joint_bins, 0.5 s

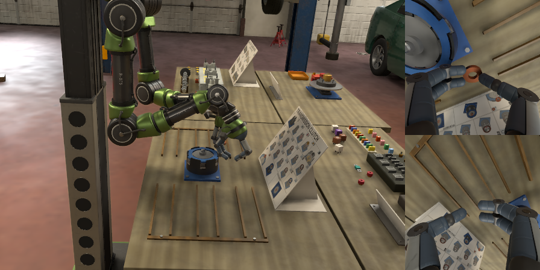R joints -2 -8 126 -20 -83 -152, 448 -244 1007, 0 0 -100, -87 50 0, 19, tips 0 -18 130, 12 17 131, -12 18 131. L joints -37 1 103 -47 -104 -96, 438 70 931, 5 8 -100, 51 86 9, 20, tips 0 19 129, 12 -19 131, -12 -19 131. Torso joints 735. Base. Camera 295 -1529 1650, 3 92 -40, 100 -1 5

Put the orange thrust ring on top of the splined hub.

128 128 128 128 128 128 37 128 128 128 128 128 128 128 128 128 80 111 150 127 132 115 11 128 126 126 128 130 127 128 130 127 128 128 128 128
